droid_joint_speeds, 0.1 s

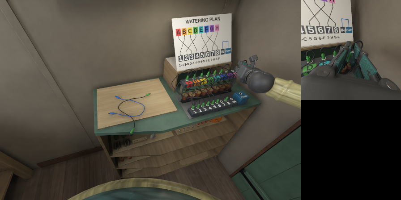R joints 94 66 83 117 14 53 91, 868 -341 1139, 97 -4 -24, -6 -99 -11, 10. Torso joints 669. Base. Camera 129 14 1521, 70 14 -70, 20 -98 0

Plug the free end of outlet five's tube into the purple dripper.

[-0.25, -0.31, 0.03, -0.43, -0.93, -0.21, 0.37, 1.00, 0.000, 0.000, 0.000, 0.00]
